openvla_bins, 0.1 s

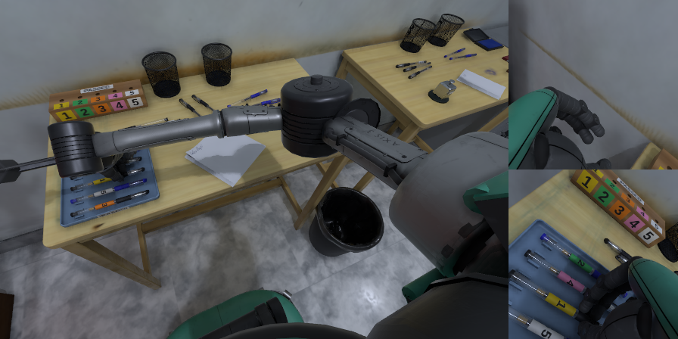R -306 8 519, -6 57 82, -39 -77 50, 7, tips 15 35 124, 24 57 125, 7 57 125, -10 40 64, -21 39 58. L -521 -90 382, 5 -27 96, 99 13 -1, 24, tips 15 -27 125, 24 -66 126, 6 -66 125, -10 -40 66, -22 -39 60. Base. Head -24 46. Camera 1227, 8 -56 -83

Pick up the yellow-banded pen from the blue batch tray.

129 123 121 126 126 136 0 128 128 128 128 128 128 128 128 128 128 128 128 128 129 127 128 128 128 128 128 128 63 128 128 128 128 128 128 128 128 128 128 128 128 128 128 128 128 128 128 128 128
